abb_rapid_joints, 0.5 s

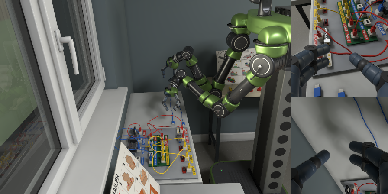R joints -1 16 140 159 96 12, 532 -275 243, 33 -13 -93, -85 40 -35, 30, tips 0 -24 145, 12 23 147, -12 23 146. L joints -48 28 88 123 99 -7, 526 -8 144, 7 80 -59, 97 -20 -16, 30, tips 0 24 146, 12 -23 147, -12 -23 146. Torso joints 491. Base. Camera 586 1323 877, 6 -90 -44, -100 -3 -8
T_ROB_R: MoveAbsJ [-0.6,15.7,139.6,158.6,96.3,11.6], vmax, fine, tool0;
T_ROB_R: g_MoveTo 30.0;
T_ROB_R: Set_thumb [0.0,-24.0,145.4];
T_ROB_R: Set_index [11.5,23.3,146.8];
T_ROB_R: Set_middle [-11.5,22.9,146.5];
T_ROB_L: MoveAbsJ [-47.6,28.0,88.4,122.9,99.0,-7.5], vmax, fine, tool0;
T_ROB_L: g_MoveTo 30.1;
T_ROB_L: Set_thumb [0.0,24.1,145.7];
T_ROB_L: Set_index [11.5,-22.9,146.7];
T_ROB_L: Set_middle [-11.5,-23.2,146.3];
Set_torso [490.8];
Set_base [0.0,0.0,0.0];

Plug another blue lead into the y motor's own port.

T_ROB_R: MoveAbsJ [5.1,12.3,135.8,159.1,89.4,-18.7], vmax, fine, tool0;
T_ROB_R: g_MoveTo 29.8;
T_ROB_R: Set_thumb [0.0,-24.0,145.1];
T_ROB_R: Set_index [11.5,23.2,146.9];
T_ROB_R: Set_middle [-11.5,22.9,146.2];
T_ROB_L: MoveAbsJ [-54.1,37.2,59.7,125.8,93.9,-0.5], vmax, fine, tool0;
T_ROB_L: g_MoveTo 30.3;
T_ROB_L: Set_thumb [0.0,24.2,145.7];
T_ROB_L: Set_index [11.5,-23.4,146.7];
T_ROB_L: Set_middle [-11.5,-23.3,146.3];
